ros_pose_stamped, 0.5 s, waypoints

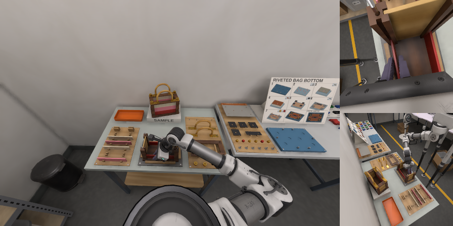R 552 95 36, 0 47 -88, 100 1 0, 14. Base. Camera 252 3 668, 72 3 -70, 4 -100 0
pose: {position: {x: 0.5518, y: 0.0945, z: 0.0361}, orientation: {x: -0.684, y: -0.688, z: -0.172, w: 0.173}}
gripper: {position: 0.0142}
base: {forward: 0.0000, left: 0.0000, turn_left: 0.000}

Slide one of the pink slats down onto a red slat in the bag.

pose: {position: {x: 0.5498, y: 0.1188, z: 0.1495}, orientation: {x: -0.687, y: -0.691, z: -0.159, w: 0.158}}
gripper: {position: 0.0242}
base: {forward: -0.0001, left: 0.0000, turn_left: 0.000}
